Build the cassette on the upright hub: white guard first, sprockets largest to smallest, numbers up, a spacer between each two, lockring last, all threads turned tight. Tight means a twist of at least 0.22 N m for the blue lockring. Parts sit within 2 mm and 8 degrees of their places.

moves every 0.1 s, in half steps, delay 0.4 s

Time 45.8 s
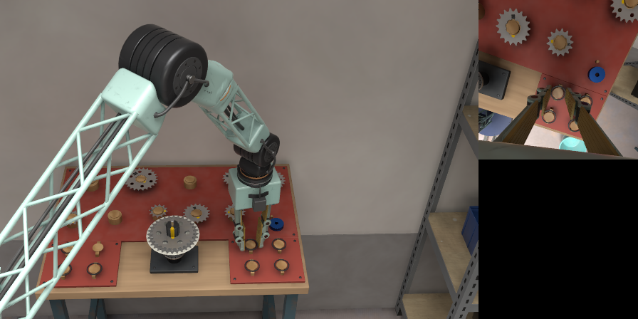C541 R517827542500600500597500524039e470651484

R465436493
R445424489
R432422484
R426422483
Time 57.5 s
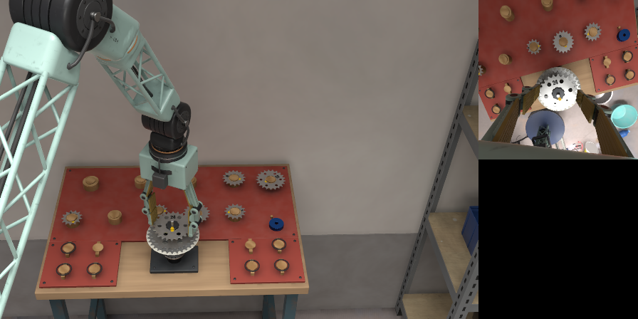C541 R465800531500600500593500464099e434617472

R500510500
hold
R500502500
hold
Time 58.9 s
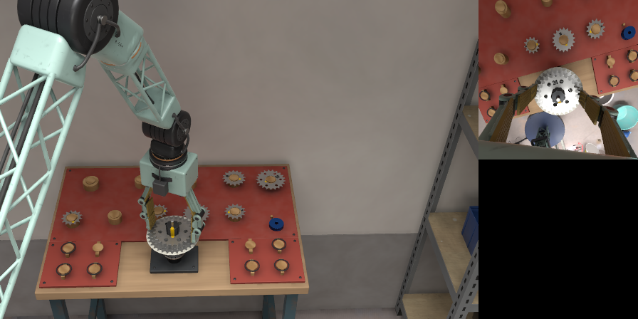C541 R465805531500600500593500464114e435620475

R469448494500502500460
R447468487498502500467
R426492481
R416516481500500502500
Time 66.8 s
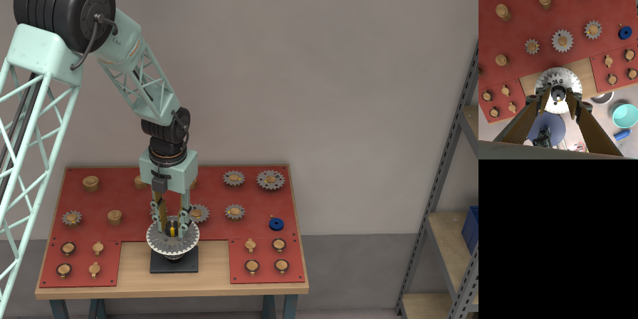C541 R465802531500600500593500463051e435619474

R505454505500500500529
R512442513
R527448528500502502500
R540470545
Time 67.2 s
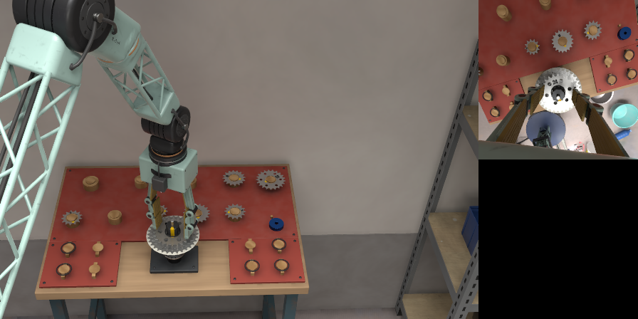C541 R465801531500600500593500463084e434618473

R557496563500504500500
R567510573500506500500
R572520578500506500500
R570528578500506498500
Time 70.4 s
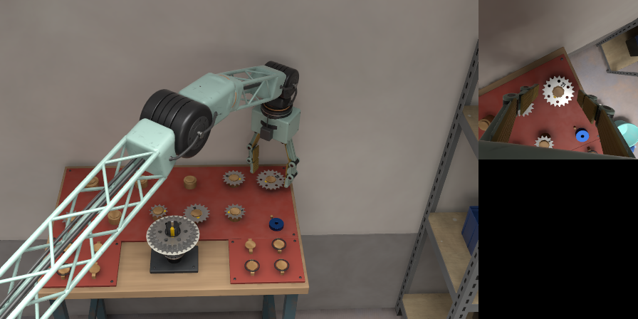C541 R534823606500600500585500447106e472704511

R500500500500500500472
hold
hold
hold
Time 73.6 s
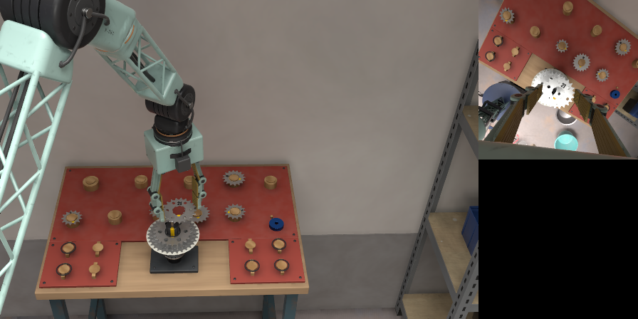C541 R467789534502600502589497546087e432613467

hold
hold
hold
R500500500500498500500
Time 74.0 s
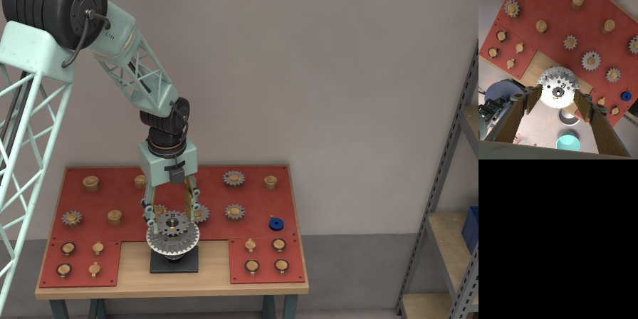C541 R464796531500600500589500547087e432615469

R500502500
R500504500
R500506500
R500510500
R500514500
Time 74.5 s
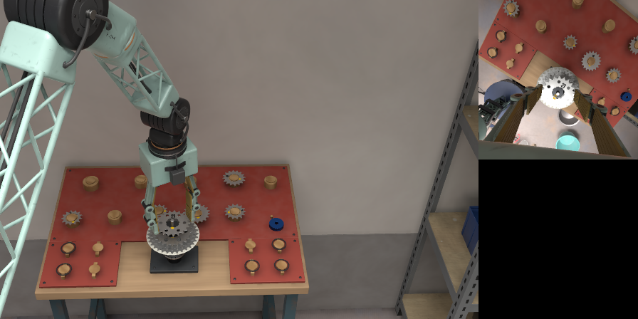C541 R465796531500600500588500547087e433615470

R500516500
R500516500
R500514500
R500514500
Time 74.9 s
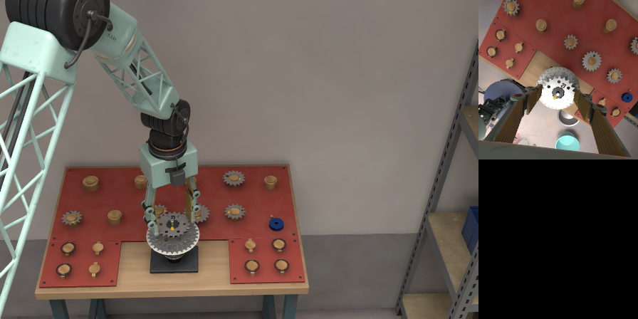C541 R464797531500600500588500547087e433616471

R500514500
R500510500
R500504500
hold
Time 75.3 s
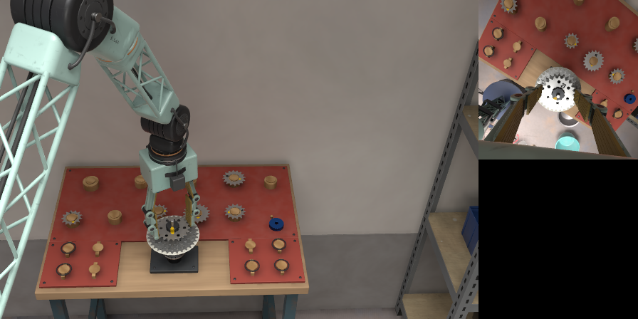C541 R464801531500600500588500547087e434618473

hold
R500502500500500500515
hold
hold
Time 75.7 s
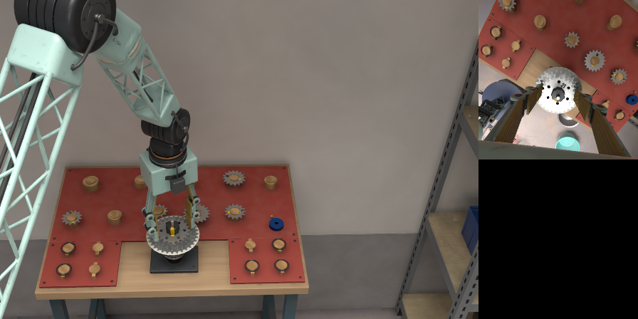C541 R464803531500600500588500547087e435619474

hold
R500492500
R500480500
R504460499500500500460
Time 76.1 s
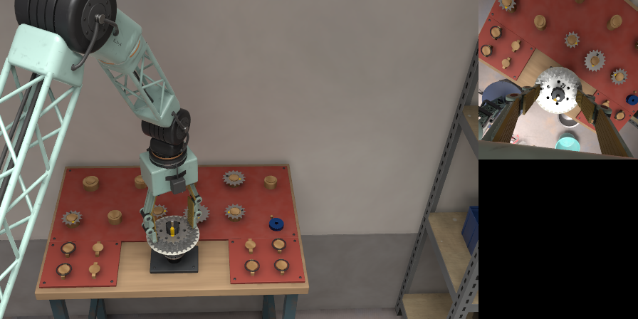C541 R464803531500600500588500547103e435619474

R511442498500500500460
R529442496500500500460
R553458492498500500469
R577488491498502502500
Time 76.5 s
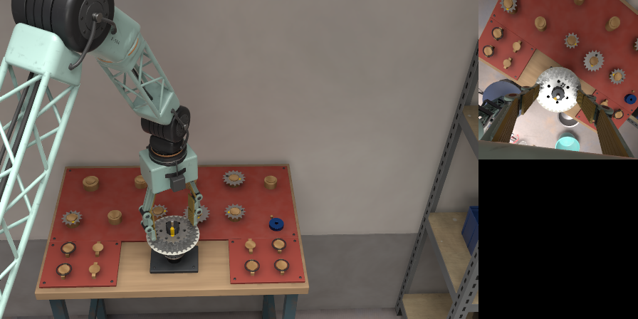C541 R465800531500600500588500547102e434618473

R593516486
R599540485500502500500
R597554487500502498500
R593560486501502496500
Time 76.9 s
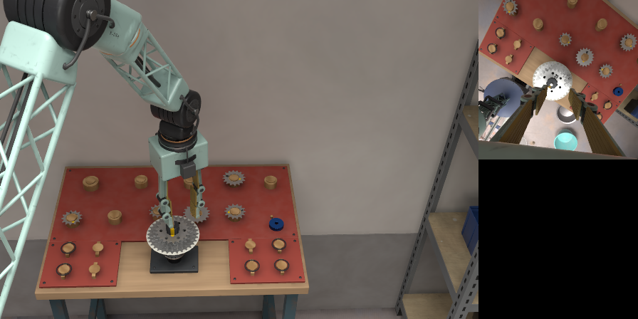C541 R473789530500600500588500547057e434613465

R591566486501504496500
R584568487
R578568489501502496500
R565566491
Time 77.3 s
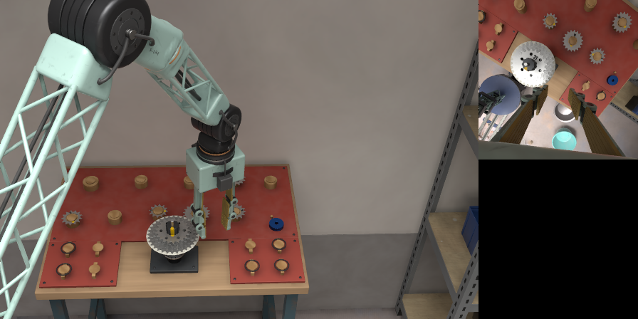C541 R494798527498600500589502546057e449620467

R548562493
R529550496
R513536498
R502520500
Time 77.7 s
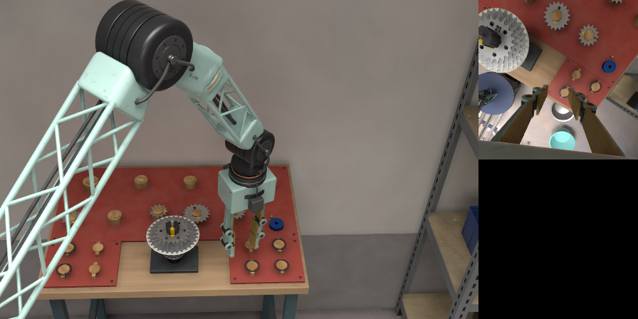C541 R512813524498600499590502544057e465633470

hold
hold
hold
hold
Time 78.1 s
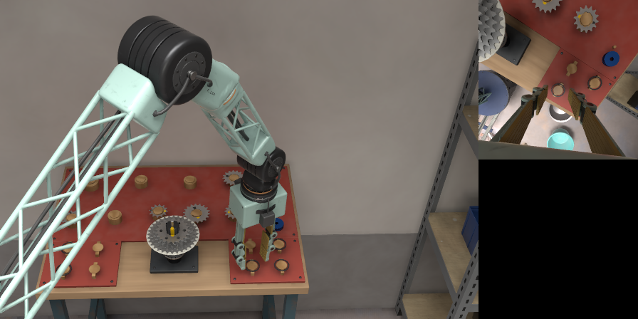C541 R518822523499600500590501544057e472641473

R500508500
R500514500
R500520502
R500518500
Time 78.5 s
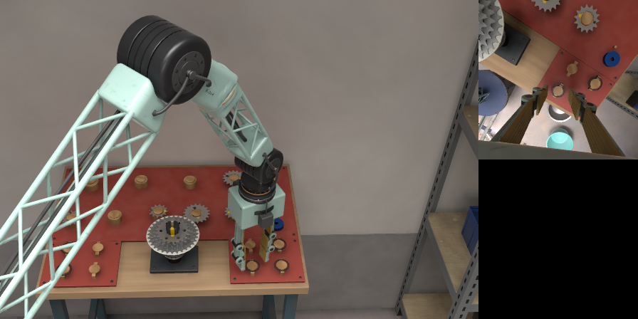C541 R517823523500600500590500544057e472641473

R500512500
R500506500
hold
R500502500500500500473
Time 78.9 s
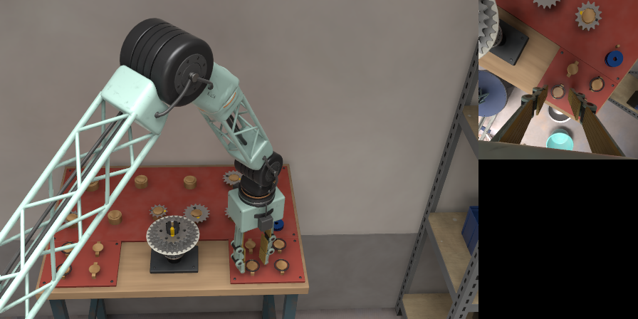C541 R517826523500600500590500544057e473643474

hold
hold
hold
hold
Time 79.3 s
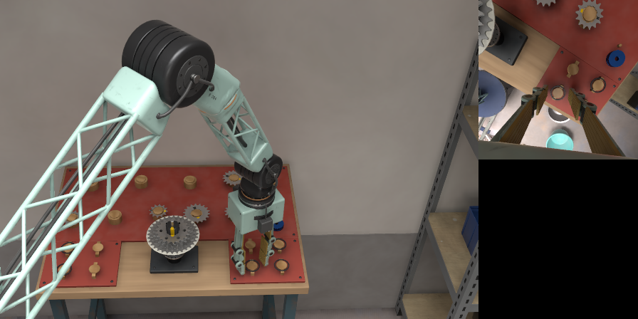C541 R517827523500600500590500544057e473644475

hold
R500494500
R500482500
R492464500
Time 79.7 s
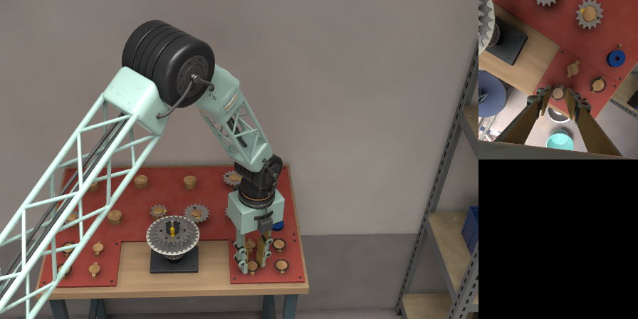C541 R517827523500600500590500544040e473644475

R475446503
R456434505
R441428510
R428428512
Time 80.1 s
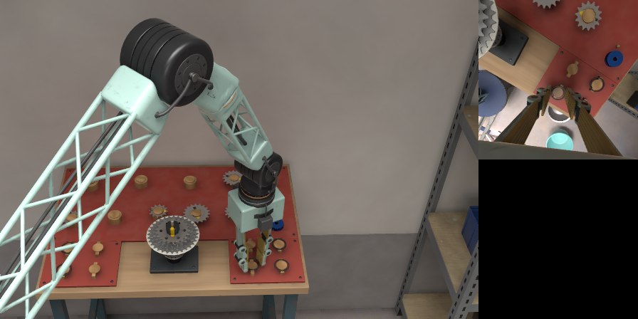C541 R517825523500600500590500544039e473643474

R424428511
R422432511
R422432513
R418438512
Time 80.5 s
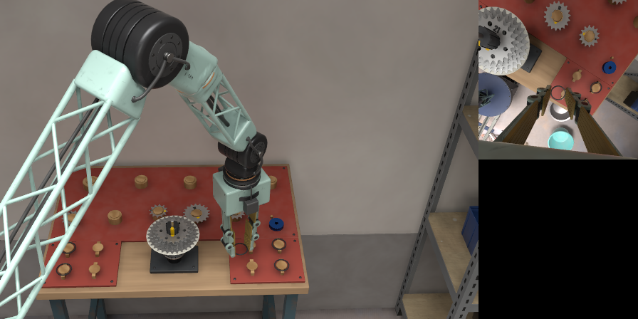C541 R507810525501600501590499544039e463632471

R414446513
R411462515
R411482515
R426506512
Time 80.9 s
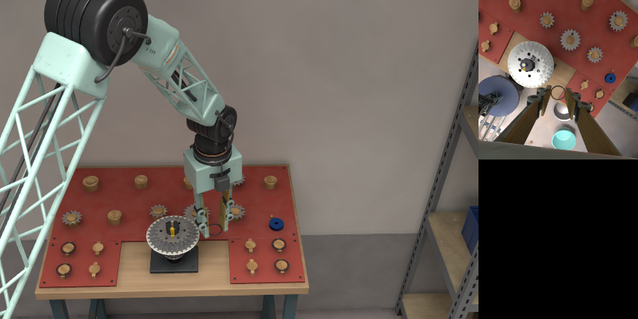C541 R489795528502600501590498544039e448620467

R447528508
R471538504
R487534502
R498518502
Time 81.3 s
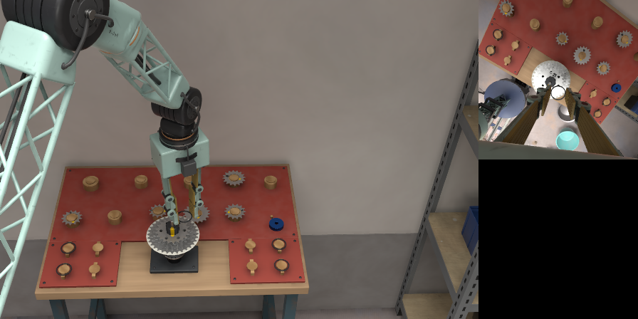C541 R470788530502600500590498544039e434612464

hold
R500502500
hold
hold
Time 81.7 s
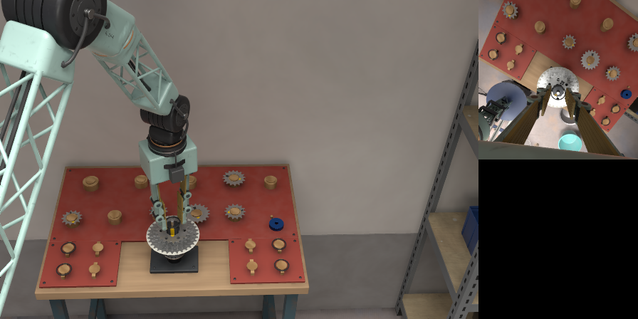C541 R465795531500600500590500544039e432615469

hold
R500502500
R500504500
R500506500
R500510500
R500512500
R500512500
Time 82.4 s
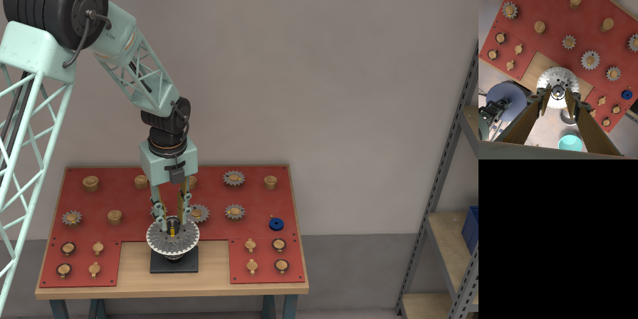C541 R465795531500600500590500544039e433615470

R500514500
R500514500
R500514500
R500512500
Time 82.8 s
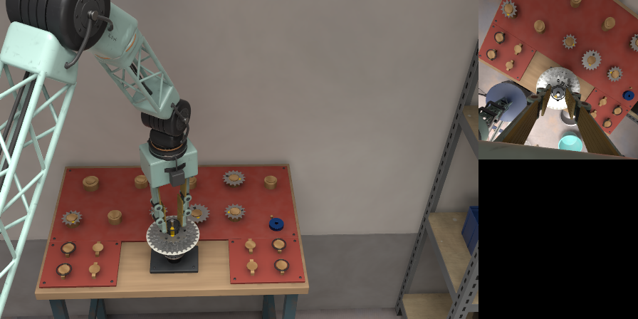C541 R464797531500600500590500544039e433616471

R500508500
hold
hold
R500502500500500500514
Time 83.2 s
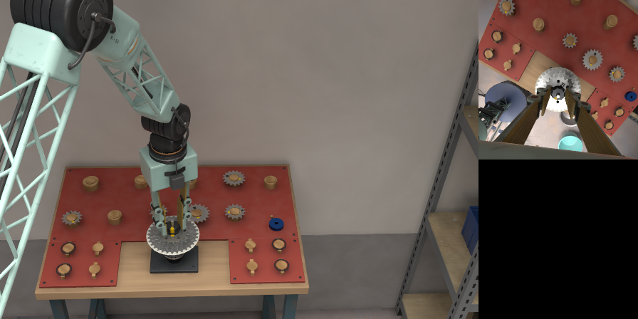C541 R464800531500600500590500544039e434618473

hold
hold
hold
R500500500500500500540
R500488500
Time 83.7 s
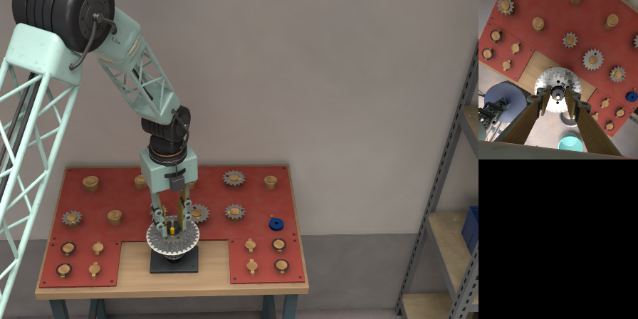C541 R464801531500600500590500544039e434618473

R500472502
R504452509
R510444522
R515456546
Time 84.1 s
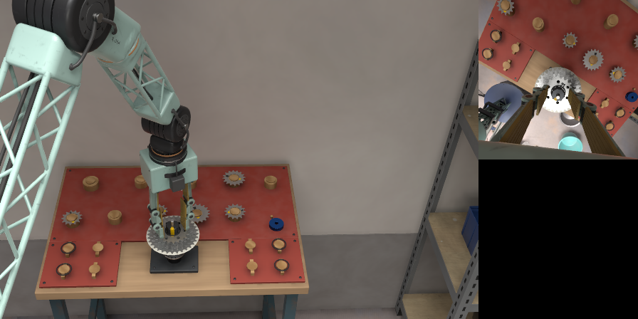C541 R464801531500600500590500544063e434618473

R523482568
R530516584
R531544588
R528566583
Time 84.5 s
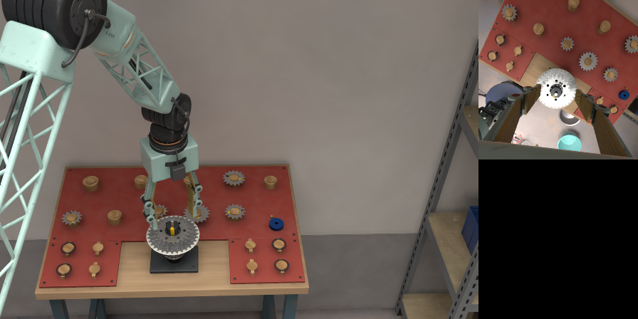C541 R465792533500600500590500544094e432614469

R527576577502498498500
R525580568
R521582559
R516574544
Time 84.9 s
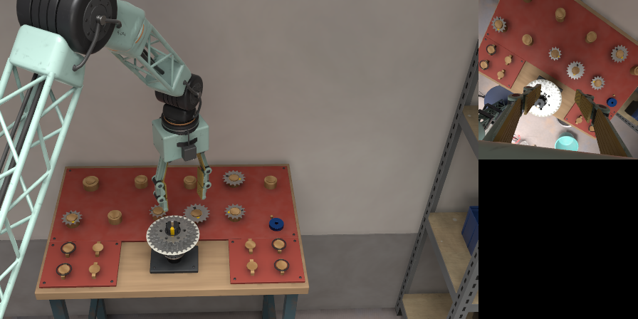C541 R471793550499600499590501544094e436623478

R510562529
R505544513
R501530504
R502514500
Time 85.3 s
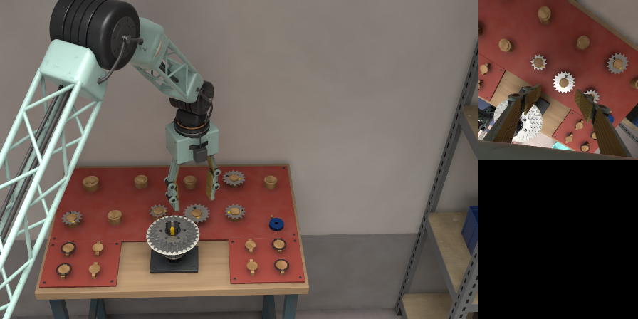C541 R477810565499600497589502545094e442641493

R500506498
hold
hold
R500506502
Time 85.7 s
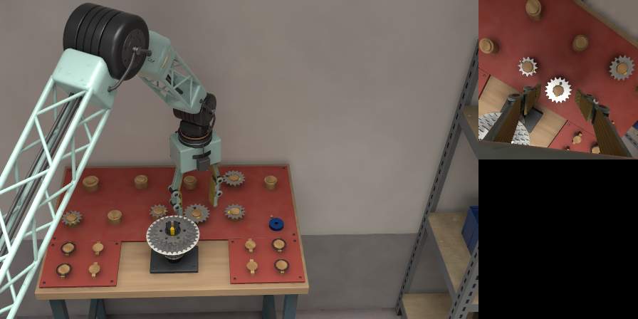C541 R478820569500600499589501545094e444649499

R500512502
R500518502
R500516500
R500512500
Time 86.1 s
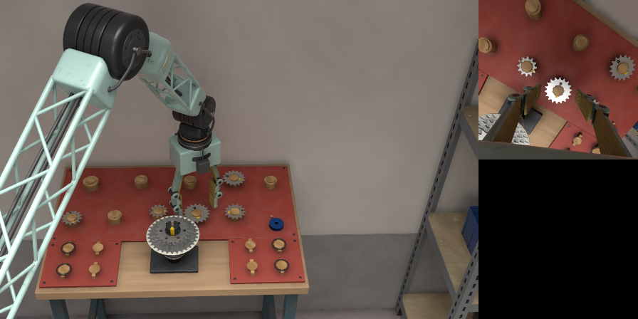C541 R478821569500600500589500545094e444648499

R500506500
hold
hold
R500500500500498500471
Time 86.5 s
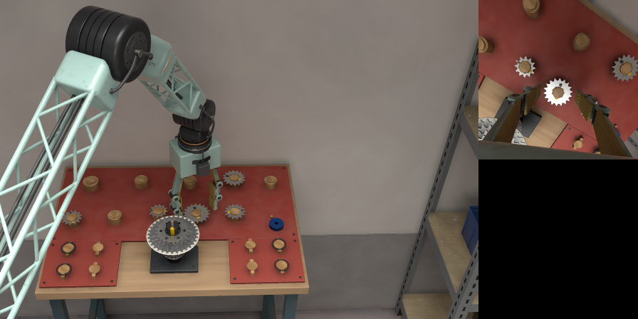C541 R478824569500600500589500545094e444651500

R500500500
hold
hold
hold
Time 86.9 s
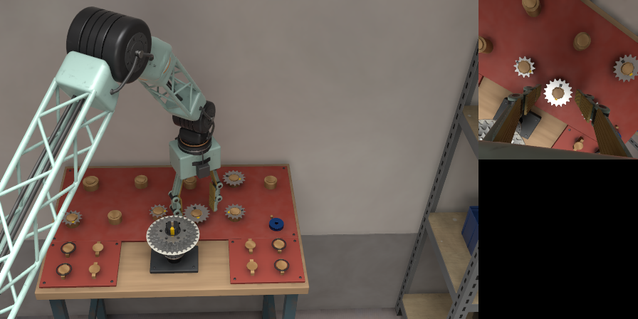C541 R478825569500600500589500545094e444651500

hold
hold
hold
R500494500
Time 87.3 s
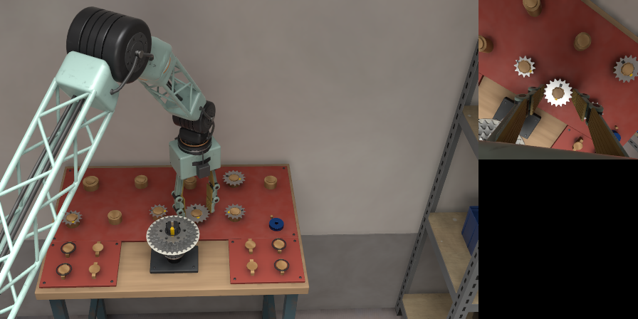C541 R478825569500600500589500546076e444651500

R500482500
R497462493500502500500
R494442480500504500500
R489426465500506500500
R483418452498512502500
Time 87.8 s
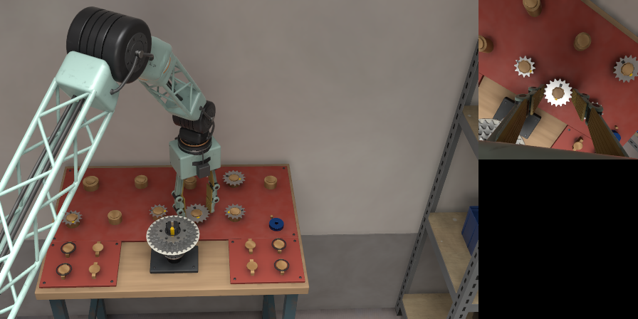C541 R478825569500600500589500546075e444651500

R479416443498516502500
R478418438498516502500
R477422432496516501500
R474432425495518503500
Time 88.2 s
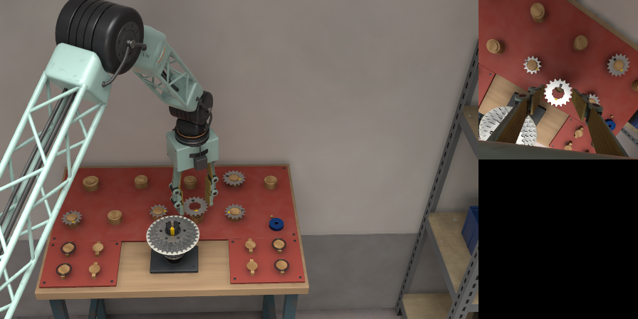C541 R477813565501600501590499543075e441641493

R473450421495516503500
R471476421495512503500
R475504432495510503500
R482528449
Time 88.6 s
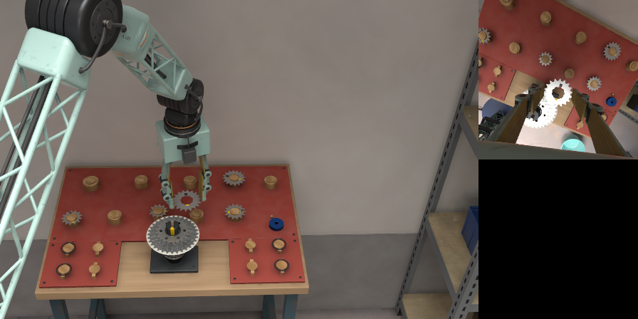C541 R472795552501600502595498532075e435623479

R490536469496502501500
R495532487
R498520498
hold
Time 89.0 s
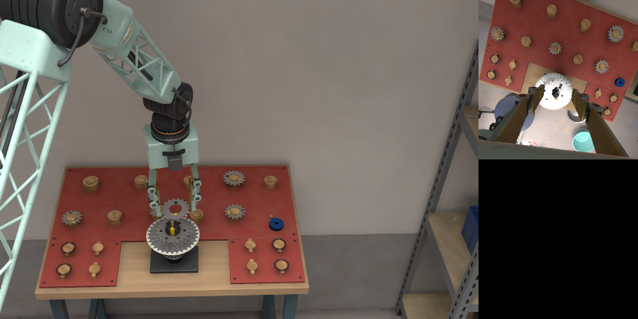C541 R466789535501600502598499522075e431613467

hold
hold
hold
R500502500
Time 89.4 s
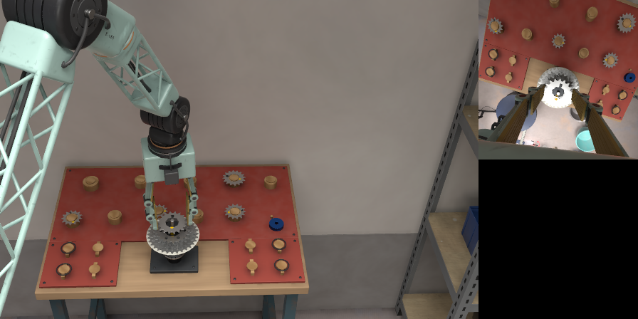C541 R464795531500600500598500521075e433615469

hold
R500504500
R500506500
R500510500
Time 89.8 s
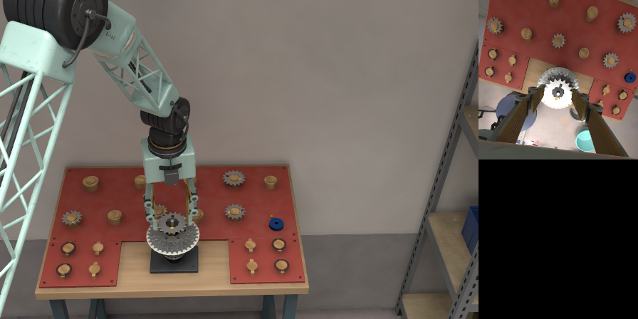C541 R464795531500600500598500521075e433615470

R500512500
R500512500
R500512500
R500512500
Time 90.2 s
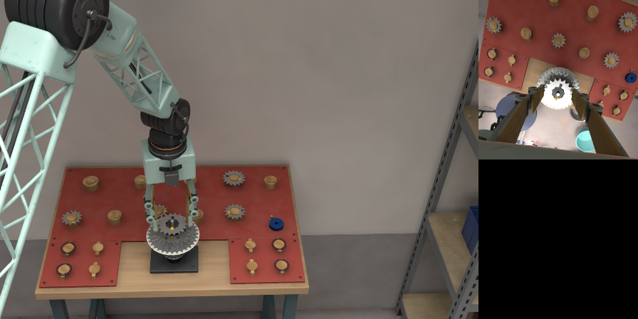C541 R464797531500600500598500521075e433616470

R500512500
R500510500
R500508500
hold
